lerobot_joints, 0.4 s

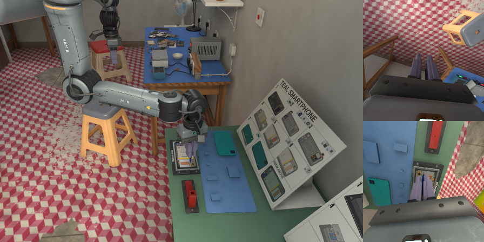R joints -2 -5 68 96 -32 -90 -96, 206 -553 85, 0 0 -100, -86 52 0, 7. L joints 74 18 -102 85 -72 -13 118, 456 70 191, -1 0 -100, 62 79 -1, 15. Torso joints 644. Base. Camera -405 -906 721, 68 44 -58, 56 -83 3
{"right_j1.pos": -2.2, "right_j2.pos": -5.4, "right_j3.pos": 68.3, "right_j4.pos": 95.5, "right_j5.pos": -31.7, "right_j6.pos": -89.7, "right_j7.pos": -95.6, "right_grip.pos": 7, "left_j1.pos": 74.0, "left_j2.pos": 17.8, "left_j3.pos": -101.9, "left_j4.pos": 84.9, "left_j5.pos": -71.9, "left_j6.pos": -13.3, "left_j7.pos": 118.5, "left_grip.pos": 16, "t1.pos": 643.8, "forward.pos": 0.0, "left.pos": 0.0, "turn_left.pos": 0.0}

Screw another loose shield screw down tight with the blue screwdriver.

{"right_j1.pos": -3.3, "right_j2.pos": -6.6, "right_j3.pos": 66.0, "right_j4.pos": 96.0, "right_j5.pos": -21.1, "right_j6.pos": -88.6, "right_j7.pos": -81.4, "right_grip.pos": 0, "left_j1.pos": 74.1, "left_j2.pos": 18.0, "left_j3.pos": -101.9, "left_j4.pos": 85.1, "left_j5.pos": -72.0, "left_j6.pos": -13.3, "left_j7.pos": 118.5, "left_grip.pos": 16, "t1.pos": 643.2, "forward.pos": 0.0, "left.pos": 0.0, "turn_left.pos": 0.0}
